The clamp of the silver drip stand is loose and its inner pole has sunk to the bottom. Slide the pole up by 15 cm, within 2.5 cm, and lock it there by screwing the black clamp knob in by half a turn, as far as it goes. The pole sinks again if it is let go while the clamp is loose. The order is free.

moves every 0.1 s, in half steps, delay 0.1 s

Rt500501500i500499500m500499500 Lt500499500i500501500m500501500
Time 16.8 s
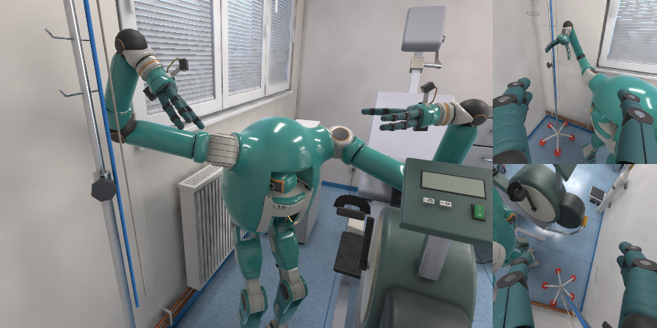C522 R467537413563573474493471404126t500425646i512574647m488574647e401554462 L586535431400507507507501600126t500575645i512426647m488426647e647599459

R515492509501500504500t500509500i500491500m500491500 L503492516505494496500t500491500i500509500m500509500
R540478522502500509500t500512500i500488500m500488500 L504478540511482491500t500488500i500512500m500512500
R556470537500500510500t500511500i500489500m500489500 L504470556514476489500t500489500i500511500m500511500
R557468555497500505500t500508499i500490499m500490499 L497472557520478489500t500492500i500511500m500511500
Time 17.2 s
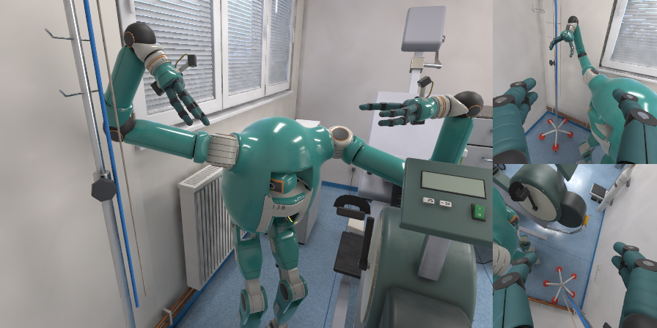C522 R472534416560576474494472404111t500435646i512564647m488564647e402552457 L587532437401511499499496600112t500565646i512436647m488436647e651597462

R549472568491500502500t500506500i500489500m500489500 L486474550524482491500t500493500i500511500m500511500
R541478580486500498500t500506500i500489500m500489500 L477478544526484494500t500494500i500511500m500511500
R534486588481498495500t500506500i500495500m500495500 L471480541529486497500t500494500i500504500m500504500
R529490594475496492500t500507500i500496500m500496500 L470482537533490499500t500494500i500504500m500504500
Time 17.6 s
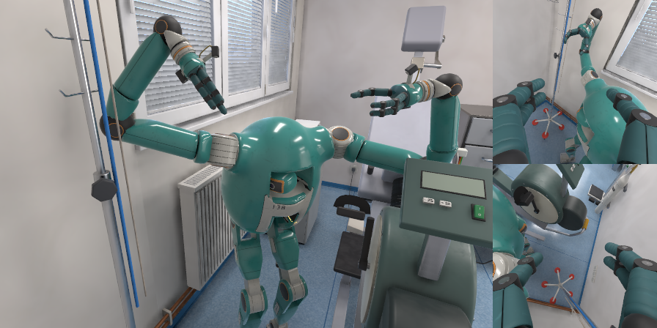C522 R482528431558574467494464407091t500443646i512551647m488551647e406547445 L583527447402518488484478596091t500557646i512448647m488448647e659588471

R522496595471494490500t500508500i500496500m500496500 L465482530534492501500t500495500i500499500m500499500
R517504594469494487500t500500501e534472450 L462482526535492502500i500507500m500507500
R513510590464490488500t500509500i500488499m500488499e536464461 L459484523537492504500t500500499i500503500m500503500
R508512583461486490500t500502500i500499500m500499500 L458484521538494506500t500499500i500500499m500500499
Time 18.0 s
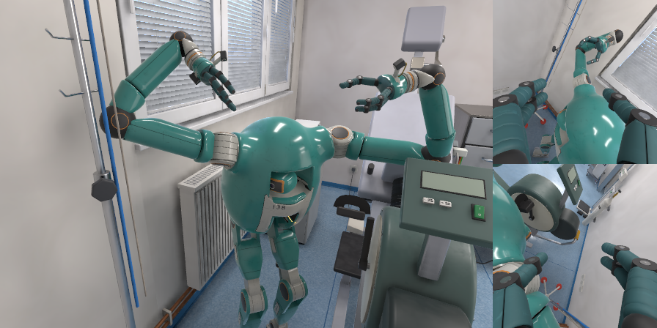C522 R487528451565560453493443418082t500448646i512547647m488547647e412543436 L576523454403521487478454586083t500552646i512452647m488452647e663578476

R503512580460482491500i500499500m500499500 L456484515540494509500t500488500i500507500m500507500
R500510574457478491500t500499499i500505500m500505500 L453484512539496510500t500497500i500499500m500499500
R498508568454474493500 L452488508539496510500t500494500i500506500m500506500
R496504565450470499500 L451488506539496510500t500504500i500497500m500497500
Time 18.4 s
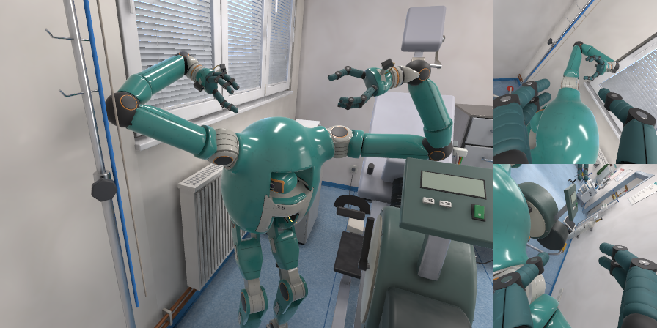C522 R488530467575538447498420440076t500452646i512545647m488545647e418534433 L566520457402519489479430568074t500546646i512454647m488454647e663570478

R493502562450468504500e517470505 L451488503538498513500
R489500560449464507500e502490506 L450490502538498513500
R485498555449460510500e487514503 L449492497538498513500
R481496553448458511500e483526498 L446492497538498513500
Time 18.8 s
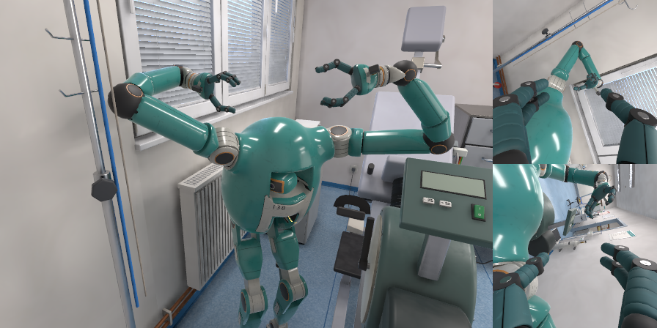C522 R487530481587522456513404476078t500452645i512547646m488547646e420529434 L555517458401514493484412544079t500548646i512453647m488453647e662564477

R480498549450456514500e496520485 L447494494538498513500
R481498543451452519500e515508470 L450494492538496513500
R479498535454450519500e544484452 L450496489538496513500
R476498524458448521500e576460442 L449500487538498513500
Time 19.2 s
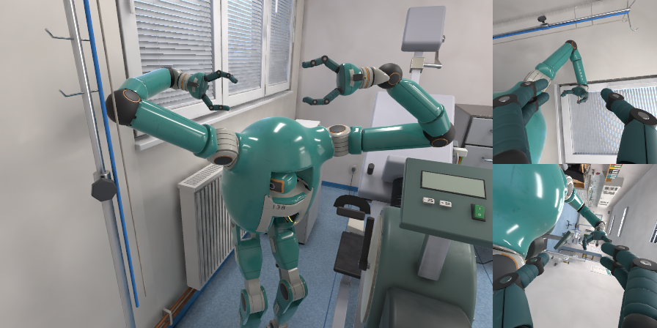C522 R483530491595521479525405520078t500452645i512547646m488547646e419532432 L543516456400507494492402516079t500549646i512452647m488452647e660557475

R475498510463446522500e601454432 L449500487538498513500
R476498499470442524500 L448502486538496513500
R478500485478440523500 L446506484539496510500
R477502472484438525500 L445508485537496508500
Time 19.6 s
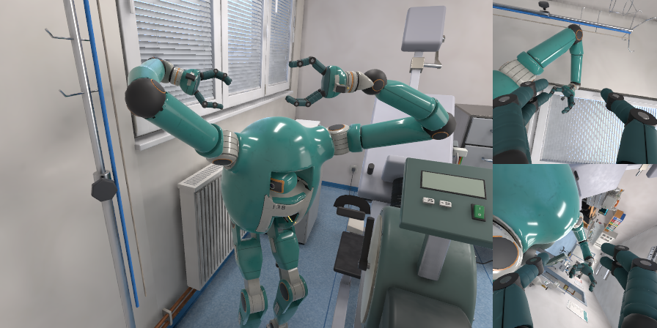C522 R477530494593536513524419553078t500452645i512547646m488547646e440524418 L531516454400500493501401487079t500549646i512452647m488452647e656549472

R479504458494438525500 L445508483537496508500
R481506444503438526500 L444510481537496508500
R482512433512438524500 L441514481537496508500
R482516423518438522500 L441514481535494508500
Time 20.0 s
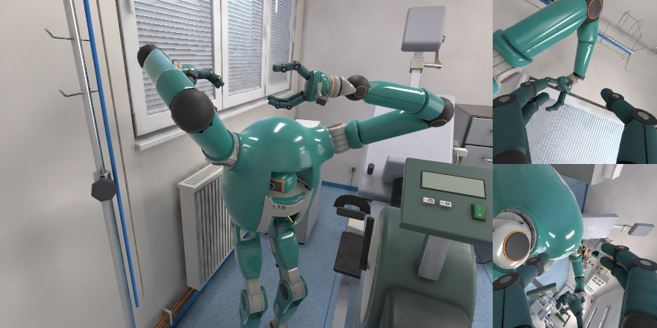C522 R472531484569551551510423563078t500452645i512547646m488547646e471528402 L519518450400497491507409459079t500549646i512452647m488452647e649538469

R480522414523440520500 L438514478535494508500
R480528408528442519500 L437514476535496508500
R479538404532444518500 L433518471535494508500
R478544402535446518500 L431520468535494508500
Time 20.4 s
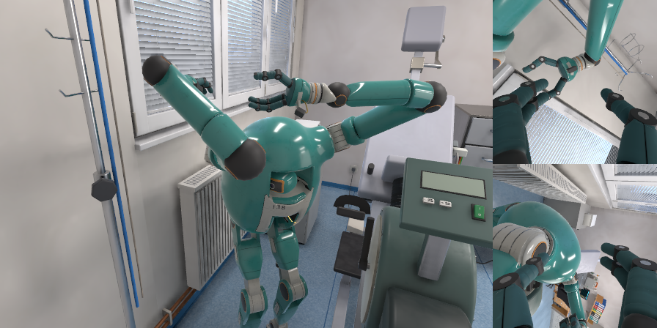C522 R467537466531544584495412548078t500452645i512547646m488547646e500553393 L505521445401494487513423437079t500549646i512452647m488452647e638527466

R477550401537450517500e573648524 L427520466533494509500
R474554400537454514500 L426522462533492509500
R472558402536458512500 L422524457530490509500
R472560402536460512500 L418526453529490510500
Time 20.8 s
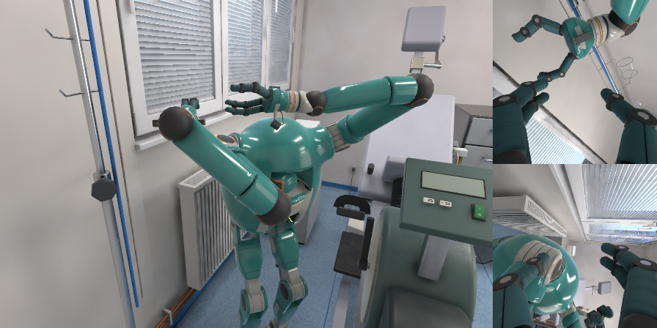C522 R461547445493519598492402518078t500452645i512547646m488547646e517585397 L489525437402491480521443421079t500549646i512452647m488452647e622521457

R472562402536460512500 L415532448530488512500
R471564400536462512500 L414536444530486512500
R471562403533466512500 L413540446529486510500e397518464
R473562406533470512500 L413546446527486512500e397524470
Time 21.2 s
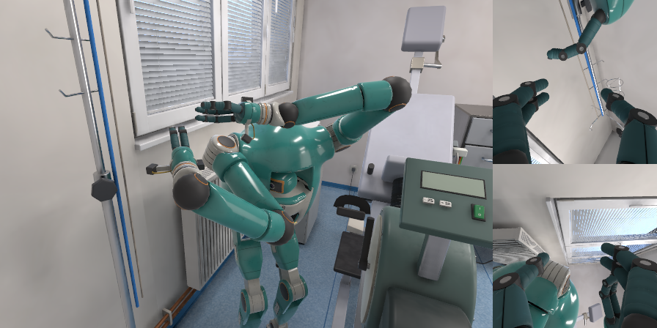C522 R454561424465490593500401489078t500452645i512547646m488547646e522607407 L470532425405489469532464413079t500549646i512452647m488452647e601522447

R476562412532472511500 L414548451524484511500e398532474
R478564415533474509500 L418554453525484508500e401538479
R479560422533478509500 L422554457523484510500
R481556431530480509500 L429554462520484509500
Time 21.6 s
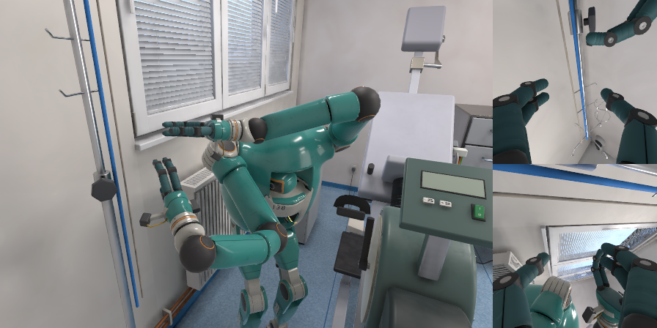C522 R448574405449465579512407466078t500452645i512547646m488547646e519621414 L452543415410490457544483412079t500549646i512452647m488452647e579529442

R484552441527482509500 L437552469518484506500
R487544452525486508500 L445546473515486506500
R491534463522488505500 L453536476511490507500e441534506
R496524473518490503500 L463528479508492507500e452528508
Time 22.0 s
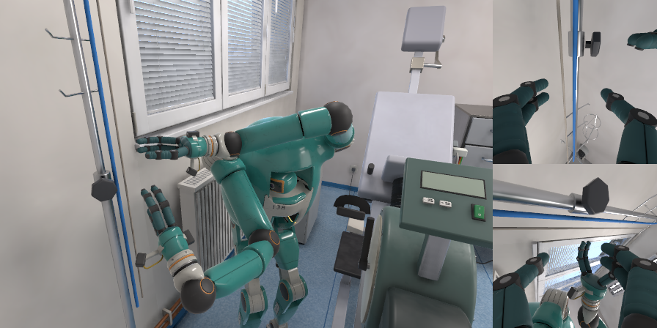C522 R444584392443447563522416450078t500452645i512547646m488547646e515629419 L438554408416491447554497416079t500549646i512452647m488452647e562539441

R499514483510492502500 L476516486e468520505
Le488508502
L499502498500498500500
hold
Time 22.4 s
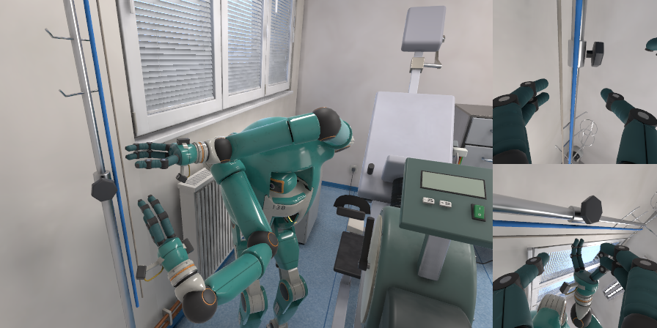C522 R443586389441442557526420446078t500452645i512547646m488547646e514632421 L434557405418491444556500417079t500549646i512452647m488452647e555544442

L500500500t500499500i500501500m500501500
L491498495t500495500i500505500m500505500
L473498486500502500500
L458498480500504503500i500505500m500505500
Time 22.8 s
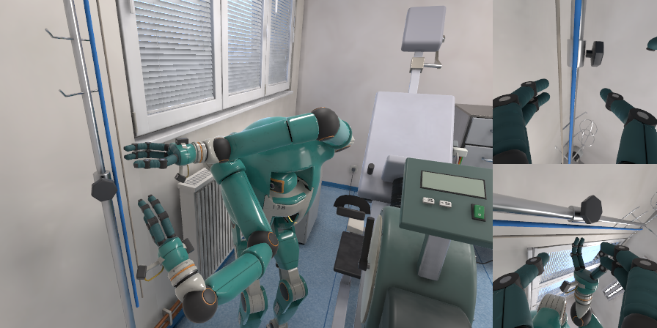C522 R443586389441442557526420446078t500452645i512547646m488547646e514632421 L433557404418491444556500417075t500546646i512455647m488455647e554544442

L455498472500504503500i500505500m500505500
L459498471498504501500t500499500i500505500m500505500
L465498472t500496500i500505500m500505500
L471498477498502501500i500505500m500505500
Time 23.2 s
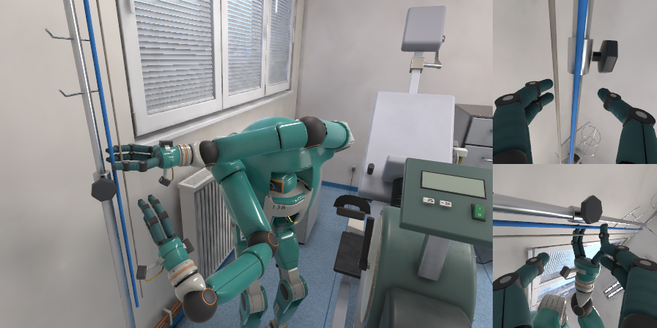C522 R443586389441443557526420446078t500452645i512547646m488547646e514632421 L423557399416489446554500416067t500544646i512460647m488460647e546550445

L478498482t500496500i500505500m500505500
L486500488500502503500t500495500i500505500m500505500
L491500492t500495500i500505500m500505500
Lt500495500i500505500m500505500
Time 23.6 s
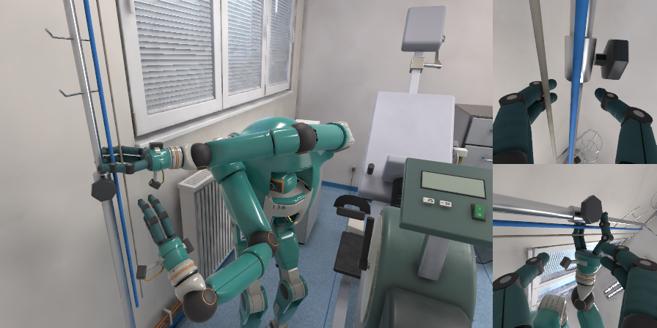C522 R443586389441443557526420446078t500452645i512547646m488547646e514632421 L419557395416488447553500415056t500538646i512466647m488466647e540556447

L497500500t500495500i500505500m500505500
Lt500495500i500505500m500505500
Lt500494500i500505500m500505500
Lt500494500i500505500m500505500
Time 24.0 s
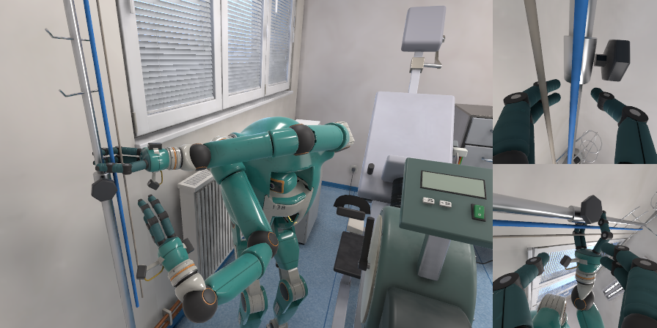C522 R443586389441443557526420446078t500452645i512547646m488547646e514632421 L419556395416488447553500415044t500532646i512471647m488471647e539557448

Lt500494500i500505500m500505500
Lt500494500i500505500m500505500
Lt500494500i500505500m500505500
Lt500494500i500505500m500505500
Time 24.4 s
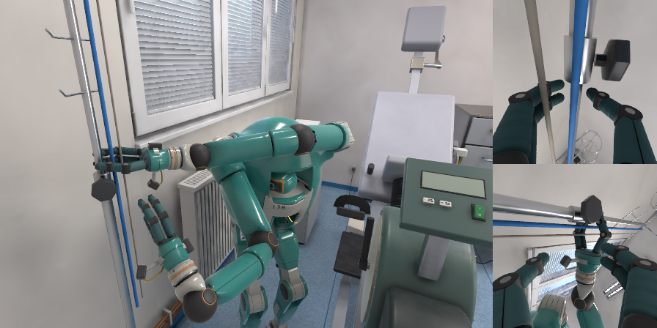C522 R443586389441443557526420446078t500452645i512547646m488547646e514632421 L419556395416488447553500415031t500525646i512477647m488477647e539557448

Lt500494500i500505500m500505500
Lt500494500i500505500m500505500
Lt500494500i500505500m500505500
Lt500496500i500505500m500505500
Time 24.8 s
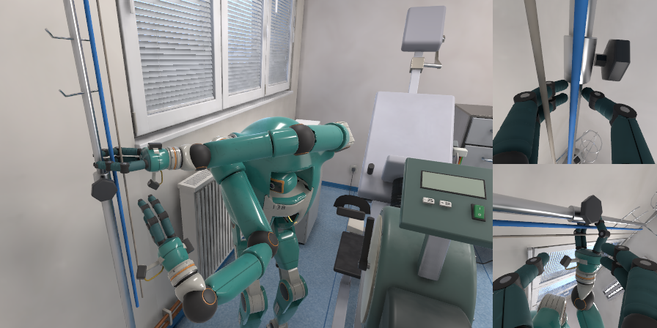C522 R443586389441443557526420446078t500452645i512547646m488547646e514632421 L419556395416488447553500415019t500518646i512483647m488483647e539557448

Lt500500499i500505500m500505500
Lt500500499i500506500m500501500
Lt500491497i500505498m500505498
Lt500480492i500510495m500512495
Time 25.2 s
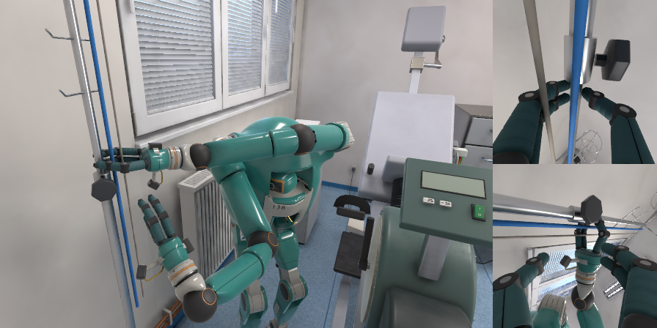C522 R443586389441443557526420446078t500452645i512547646m488547646e514632421 L419556395416488447553500415016t500519646i512487647m488486647e539557448

Lt500471486i500517491m500518491
Li500519491m500520491
Lt500473486
hold
R497496500500502497500 L501492502
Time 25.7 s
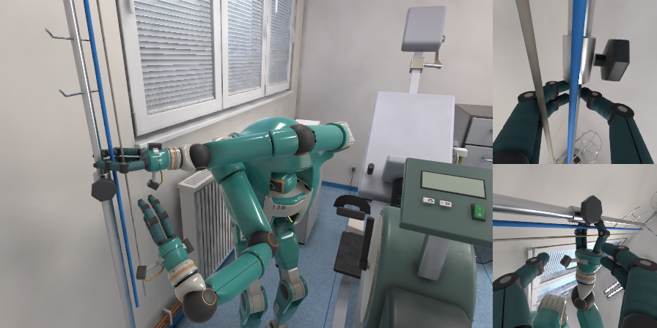C522 R443586389441443557526420446078t500452645i512547646m488547646e514632421 L419556394416488447553500415012t500515645i512487646m488486646e539557448

R493490498499504493500 L500480503m500520491
R485482494497506484500 L501462502
R478472492495510478500 L501442502
R474468487496512473500 L501432502e492452519
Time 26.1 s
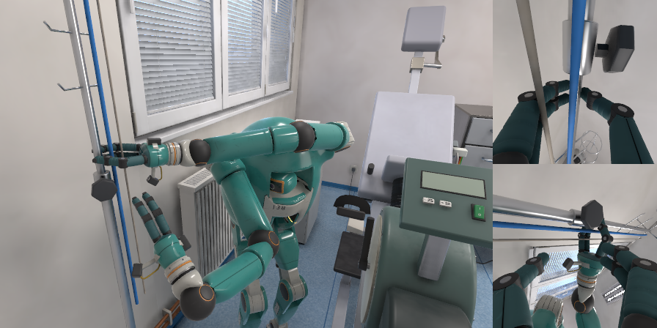C522 R441583388439448560517418446078t500452645i512547646m488547646e514629418 L419552395416488447553500415012t500515645i512487646m488486646e539555448

R473466483497512467500 L501426502
R472466481497512464500 L501426502
R472468481497512464500 L501430502
R474470480501512463500 L500430500
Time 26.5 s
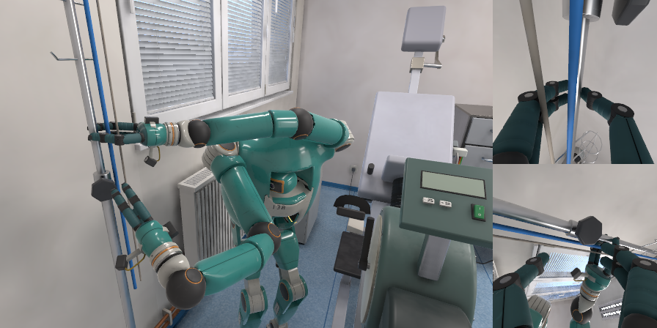C522 R435577384434466567491415448078t500452645i512547646m488547646e514616408 L419539395416488448553500415011t500515645i512487646m488486646e538546452

R473472483501512463500 L500428500
R474478490503512462500 L502432499
R474480493504512463500 L502440499500498500500
R478484498505510465500 L502450499
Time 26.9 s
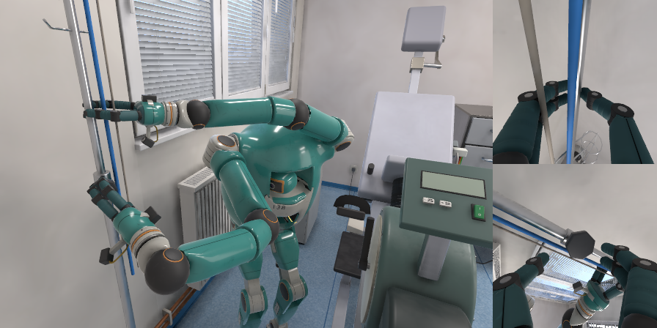C522 R429572381434484573463422449078t500452645i512547646m488547646e511601399 L418526395415488448553500415011t500515645i512487646m488486646e535540458

R478488505507510467500 L502460499
R482494509506510469500 L502474499
R483496511506508475500
R488498510503504485500
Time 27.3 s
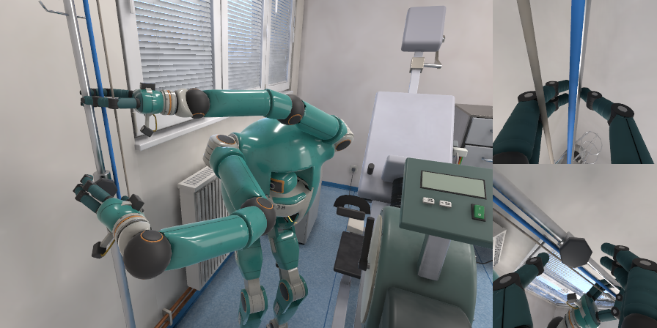C522 R425570382437497578442436450078t500452645i512547646m488547646e508590394 L418521395416489447553500415011t500515645i512487646m488486646e532537462

R492498509
R495500507502500499500
hold
R500500500500500500500
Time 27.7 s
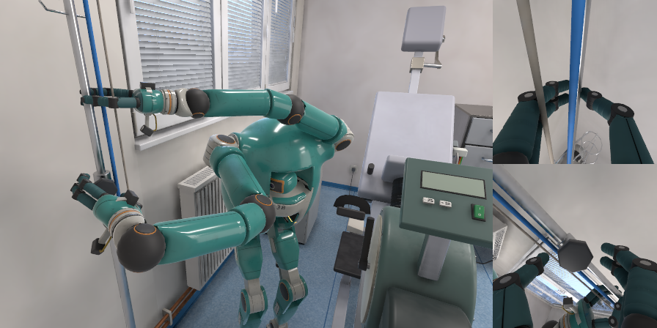C522 R424570384438498578438439450078t500452645i512547646m488547646e507588394 L418521395416489447553500415011t500515645i512487646m488486646e532537462

hold
Rt500502500i500499500m500499500
Rt500510500i500490500m500490500
Rt500513500i500488500m500488500 Lt500474487i500520491
R498500501498500501500t500512500i500488500m500488500
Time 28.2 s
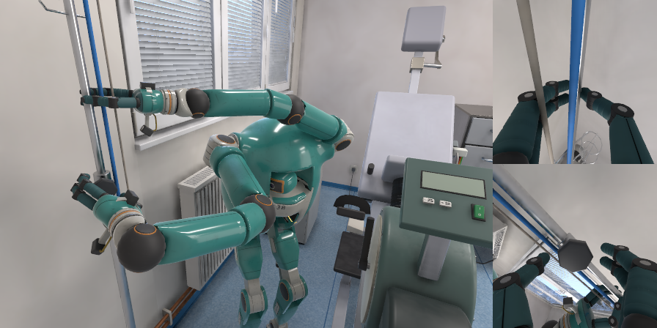C522 R424570384438498578438439450073t500455645i512545646m488545646e507588394 L418521395416489447553500415011t500515645i512487646m488486646e532537462

Rt500511500i500488500m500488500
Rt500510500i500488500m500488500
Rt500506499i500496499m500496499
Rt500515496i500491498m500492498
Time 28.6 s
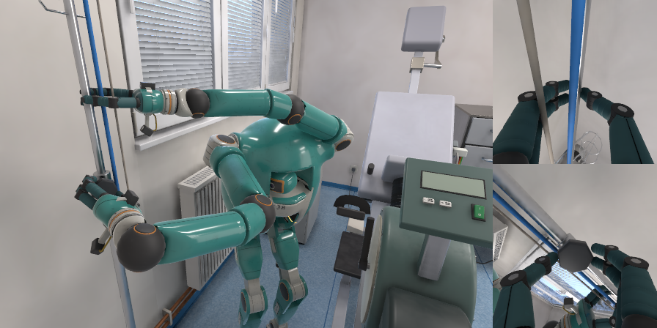C522 R424570384438499578439438450048t500466646i512532647m488531647e507588394 L418521395416489447553500415011t500515645i512487646m488486646e532537462

R500500500498500501500t500525491i500483495m500484495
Rt500526491i500482495m500483495
Rt500528490i500478494m500479494
R499500498498500504500
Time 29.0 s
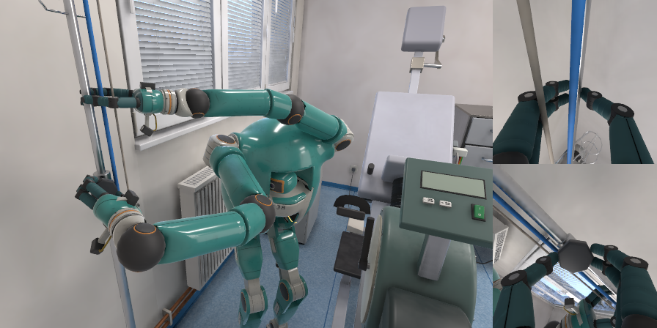C522 R424570384438499579439438451045t500468645i512531646m488531646e507588394 L418520395416489447553500415011t500515645i512487646m488486646e532537462

R499500498495500507500
R499498498487500516500
R500498497477498529500
R502500499462498546500
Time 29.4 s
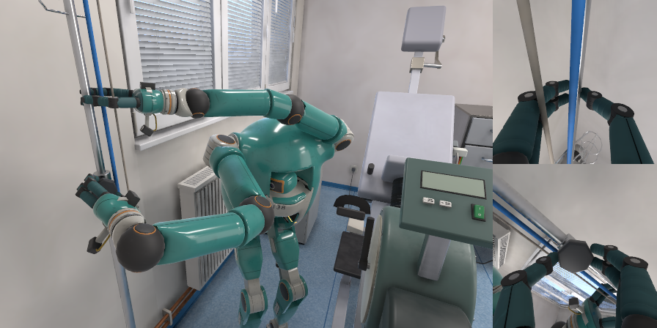C522 R424570384438499579445430456045t500468645i512531646m488530646e507589394 L418520395416489447553500415011t500515645i512487646m488486646e532537462

R502498499449498561500
R502498499439498574500
R502498499433498582500
R502498499429498585500
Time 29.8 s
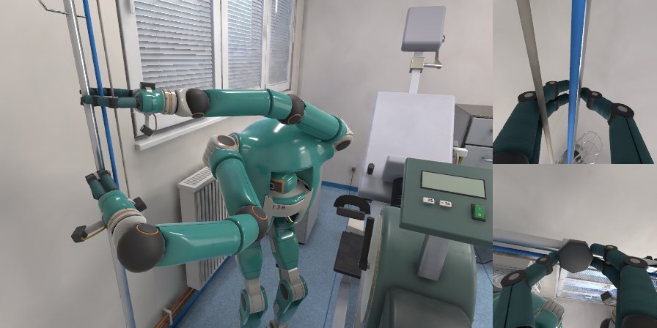C522 R424570384438498579487402488045t500468645i512531646m488530646e503596394 L418520395416489447553500415011t500515645i512487646m488486646e532537462

R502498499429498585500
R502498499429498585500
R502498499429496585500
R502498499428496586500i500480495m500481496
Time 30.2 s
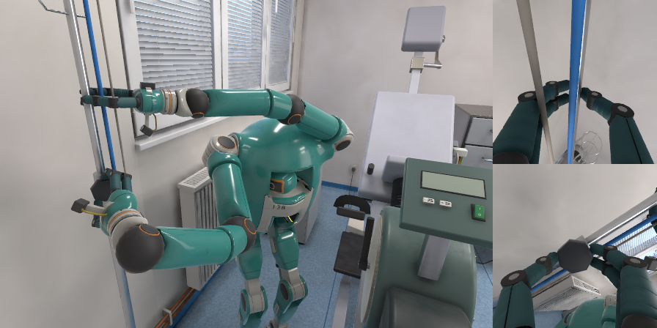C522 R423570384439498579548420536045t500468645i512530646m488530646e496604395 L418520395416489447553500415011t500515645i512487646m488486646e532537462

R504498499428496586500
R504498499431496583500e477516503
R502498499433496579500e496504501
R502498499438494573500e500502500
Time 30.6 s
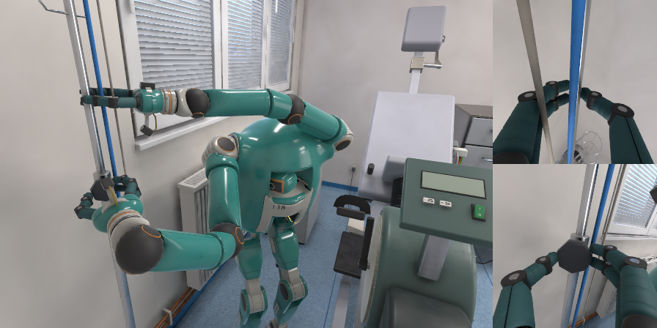C522 R423570384439498579579488560045t500467645i512530646m488529646e488610395 L418520395416489447553500415011t500515645i512487646m488486646e532537462

R504498499444494565500e506500501
R503498500454494555500
R503498500465496543500e510500502
R502498499473496534500e514498502
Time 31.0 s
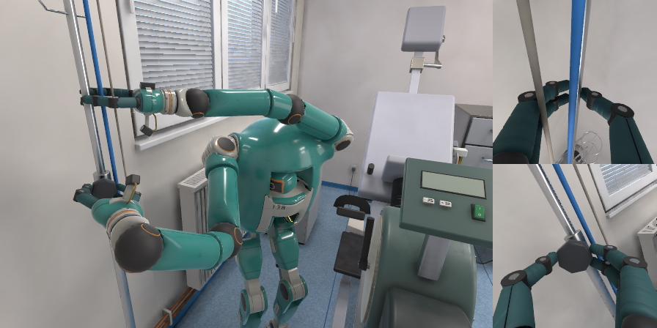C522 R423570384439499579571545555045t500467645i512529646m488529646e487610395 L418520395416489447553500415011t500515645i512487646m488486646e532537462

R504498499480496526500
R503498500486496521500
R503498500490496516500
R503498500493496511500
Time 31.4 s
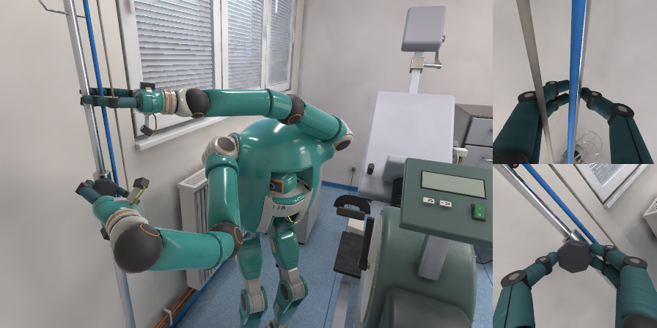C522 R423570384439499580561564547045t500467645i512529646m488529646e487609395 L418520395416489447553500415011t500515645i512487646m488486646e532537462

R503500500495496509500e512502503
hold
R503500500498498504500
hold
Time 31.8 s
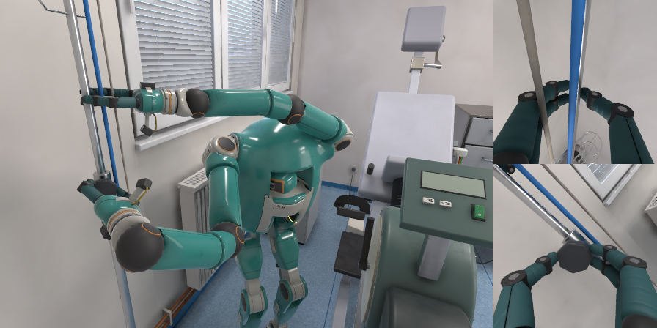C522 R423570384439499579558568545045t500467645i512529646m488529646e488609395 L418520395416489447553500415011t500515645i512487646m488486646e532537462

hold
L500498500500500500500
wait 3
Rt500524493i500486497m500485497 L500500500t500479490i500517492m500516493
Rt500510498i500494499m500494499 L500498500t500492497i500507498m500506498
R502500499t500499500i500501500m500501500 L503496500498500501500t500501500i500499500m500499500
Rt500498500i500502500m500502500 Lt500502500i500498500m500498500
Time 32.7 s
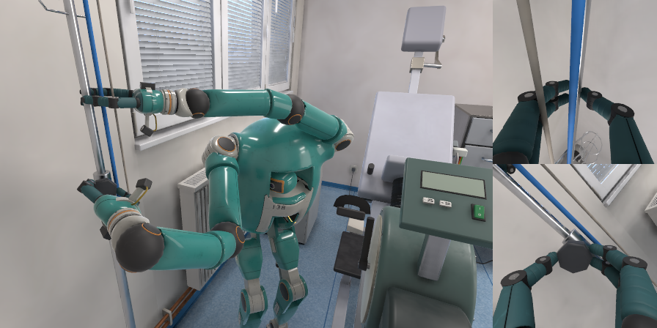C522 R424570384439499579557568545045t500467646i512529646m488530646e488609395 L418521395416489447553500415012t500515645i512487646m488486646e532537462

R500500500500498503500t500497500i500503500m500503500 Lt500502500i500497500m500497500
Rt500497500i500504500m500504500 Lt500503500i500496500m500497500
Rt500489499i500512500m500512500 L500498500t500511500i500488500m500489500
Rt500490500i500513501m500512501 Lt500518500i500481500m500482500
